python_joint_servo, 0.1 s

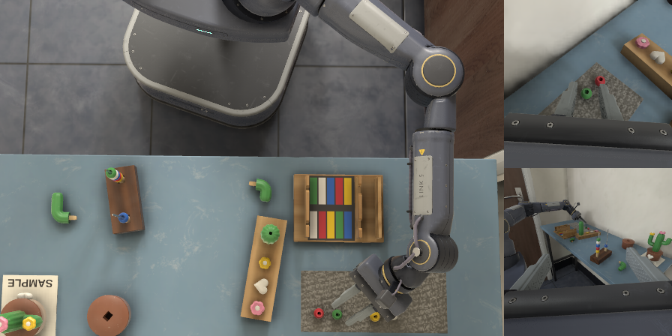R joints 92 12 48 102 50 97 50, 356 -315 277, 34 93 -11, 94 -33 11, 110. L joints 67 69 80 51 136 -59 -61, 631 518 55, 66 -40 -64, -53 -85 0, 31. Torso joints 391. Base. Camera 604 321 1434, -12 -5 -99, -34 94 0
right.servo_j([1.606, 0.206, 0.844, 1.788, 0.880, 1.700, 0.869])
right.gripper.move(0.110)
left.servo_j([1.163, 1.199, 1.394, 0.891, 2.376, -1.036, -1.069])
left.gripper.move(0.031)
torso.move(0.391)
base.move(0.000, 0.000, 0.000)

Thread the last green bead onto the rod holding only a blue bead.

left.servo_j([1.148, 1.238, 1.388, 0.869, 2.368, -1.021, -1.089])
